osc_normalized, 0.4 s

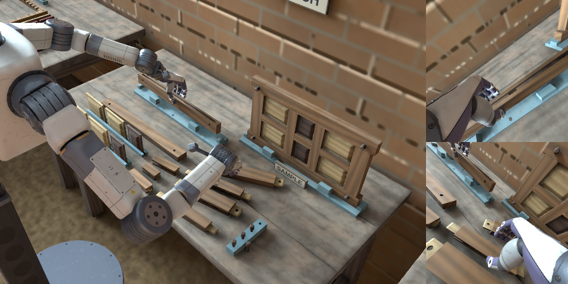R 513 -349 55, -6 16 -99, 93 36 0, 47, tips 15 16 124, 21 78 125, 4 78 125, -12 78 122, -27 80 109. L 669 54 86, -2 -13 -99, -100 9 1, 20, tips 16 -28 124, 21 -64 125, 4 -63 125, -12 -62 122, -27 -60 109. Base. Camera -209 -1052 1098, 52 54 -66, 72 -69 1

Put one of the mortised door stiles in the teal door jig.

[0.000, 0.000, 0.000, 0.000, 0.000, 0.000, 0.03, 0.000, 0.000, 0.000, 0.000, 0.000, 0.000, 0.000, 0.000, 0.000, 0.000, 0.000, 0.000, 0.000, 0.000, 0.000, 0.007, 0.001, -0.004, 0.000, 0.000, 0.000, 0.88, 0.000, 0.000, 0.000, 0.000, 0.000, 0.000, 0.000, 0.000, 0.000, 0.000, 0.000, 0.000, 0.000, 0.000, 0.000, 0.000, 0.000, 0.000]
